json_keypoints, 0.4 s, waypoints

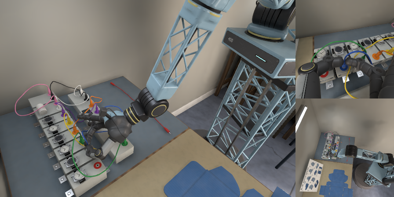R 840 269 99, 82 13 -55, 16 -99 0, 3, tips 0 -15 158, 30 125 157, 0 11 161, -30 125 157. Base. Camera 756 662 612, -22 -76 -61, -97 21 9
{"arm": {"points": [741.3, 252.7, 165.4, 838.2, 280.0, 99.2, 841.8, 257.5, 99.2], "thumb": [0.0, -14.7, 158.0], "index": [30.3, 124.7, 157.0], "middle": [0.0, 11.4, 160.5], "ring": [-30.3, 124.5, 156.9]}, "base": [0.0, 0.0, 0.000]}

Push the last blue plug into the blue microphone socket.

{"arm": {"points": [741.2, 252.7, 152.7, 838.3, 278.7, 86.5, 841.5, 258.9, 86.4], "thumb": [0.0, 5.3, 143.5], "index": [30.3, 114.9, 164.7], "middle": [0.0, -20.4, 135.7], "ring": [-30.3, 113.3, 165.5]}}
